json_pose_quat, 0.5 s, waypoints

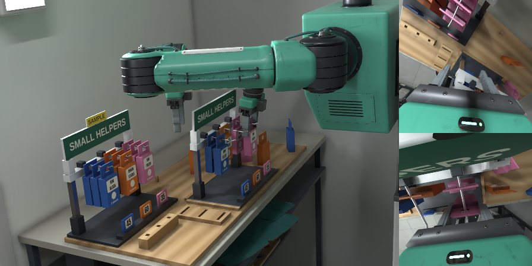R 442 -160 182, 15 0 -99, 0 -100 0, 55. L 567 79 264, 0 0 -100, 38 -93 0, 72. Base. Camera -272 1444 724, 47 -83 -29, -88 -47 -8
{"right": {"position": [0.442, -0.160, 0.182], "rotation": [0.001, 0.997, 0.002, 0.074], "gripper": 0.055}, "left": {"position": [0.567, 0.079, 0.264], "rotation": [0.001, -0.981, -0.194, -0.003], "gripper": 0.072}, "base": [0.000, 0.000, 0.000]}

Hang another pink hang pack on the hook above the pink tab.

{"right": {"position": [0.463, -0.161, 0.180], "rotation": [0.001, 0.997, 0.002, 0.076], "gripper": 0.053}, "left": {"position": [0.566, 0.079, 0.264]}}
